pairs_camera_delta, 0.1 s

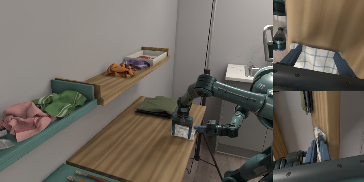R 369 234 1407, -88 1 47, 21 91 37, 10. L 266 260 1346, -1 94 34, -90 -16 41, 84. Base. Camera 1509, 1 -94 -33

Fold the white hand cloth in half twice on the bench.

R: position x=+7 y=-2 z=+7 rotation rx=+0.0 ry=+0.0 rz=-0.1 grip=+1 | L: position x=+0 y=+2 z=+1 rotation rx=+0.0 ry=-0.1 rz=+0.1
